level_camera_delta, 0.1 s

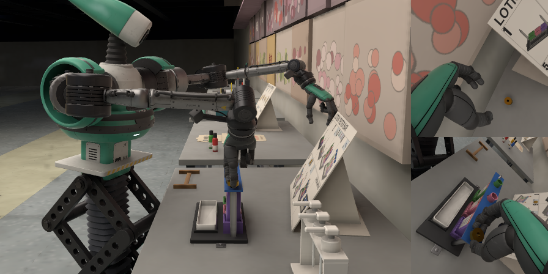R 61 294 1063, -1 100 -1, -2 1 100, 20, tips 15 28 123, 24 63 125, 7 65 124, -10 40 62, -21 40 56. L 409 234 1625, 0 100 0, -80 0 60, 52, tips 15 -13 124, 24 -80 125, 7 -81 125, -10 -40 66, -22 -39 60. Base. Camera 1297, 0 17 98, 100 1 0

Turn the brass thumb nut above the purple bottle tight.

R500499500500560500484t502514496i499493498m499494498r500500497l500500499 L500500500500500500501t500500500m500500500r500500500l500500500 B500500500
